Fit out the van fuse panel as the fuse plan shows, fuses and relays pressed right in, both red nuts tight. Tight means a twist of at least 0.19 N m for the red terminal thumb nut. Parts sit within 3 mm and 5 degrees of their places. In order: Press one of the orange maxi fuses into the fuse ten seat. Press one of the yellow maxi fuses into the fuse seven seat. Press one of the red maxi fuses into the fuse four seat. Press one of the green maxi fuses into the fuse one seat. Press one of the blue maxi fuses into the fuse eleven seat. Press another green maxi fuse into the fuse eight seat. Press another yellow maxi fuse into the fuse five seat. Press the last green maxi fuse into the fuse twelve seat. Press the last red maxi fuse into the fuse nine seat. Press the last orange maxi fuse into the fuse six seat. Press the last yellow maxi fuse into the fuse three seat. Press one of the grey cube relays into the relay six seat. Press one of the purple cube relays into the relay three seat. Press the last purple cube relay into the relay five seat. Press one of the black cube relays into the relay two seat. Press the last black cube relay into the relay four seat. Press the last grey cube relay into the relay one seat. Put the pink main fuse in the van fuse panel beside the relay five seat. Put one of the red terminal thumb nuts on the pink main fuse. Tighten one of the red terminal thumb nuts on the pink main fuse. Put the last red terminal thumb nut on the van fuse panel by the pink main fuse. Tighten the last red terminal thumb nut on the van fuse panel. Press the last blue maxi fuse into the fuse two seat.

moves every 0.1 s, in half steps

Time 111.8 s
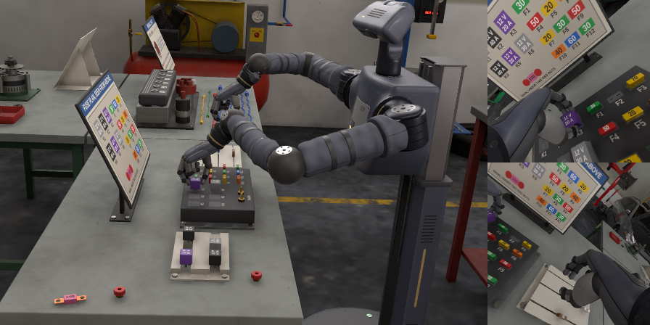C520 R491636736500600500400500495023t514528624i524566625m506565625r490540566l478539560e565597801 L472663663499600500600501503024t515473624i524435625m506434625r490457556l478459551e532621590

L500530498
L500530498
L500524498
hold
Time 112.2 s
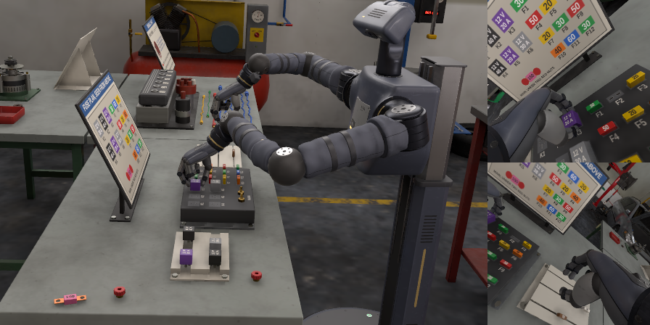C520 R491636736500600500400500495023t514528624i524566625m506565625r490540566l478539560e565597801 L472664663499600500600501503024t515474624i524435625m507435624r490457556l478459551e532621590

hold
L500510498t501484496i499507498m499507498
L500500498t500499500i500500501m500501500
L500498500t500502500i500499500m500499500
L502494498t500502500i500498500m500497500
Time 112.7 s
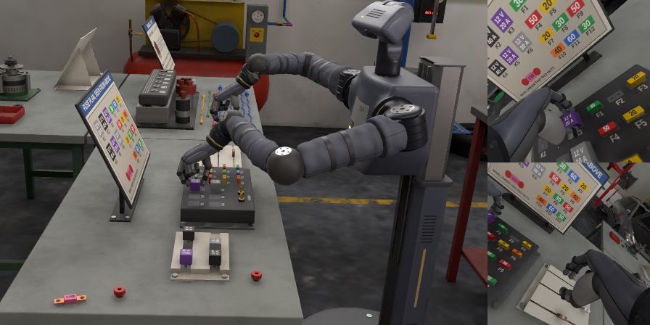C520 R491637736500600500400500495023t514528624i524566625m506565625r490540566l478539560e565597801 L471663663500600500600500503027t515475624i524434626m507434625r490457556l478459551e532621590

L502480496t500503499i500496499m500496499
L501466486t500506500i500493500m500493500r500501502l500501501
L503464453t500505500r500502504l500501504
L504470419r500501503l500501503e521484433
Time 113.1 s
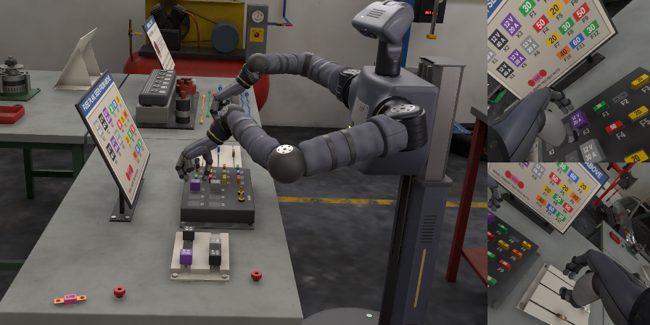C520 R491636736500600500400500495023t514528624i524566625m506565625r490540566l478539560e565597801 L472658658500600500600500503039t515481624i524427625m507427625r490458558l478459553e533619586

L506482397r500501507l501501505e534486416
L505494389l501501504e542492415
L505500387r500501505l501501504e548496419
L505502389t500499500e552494422
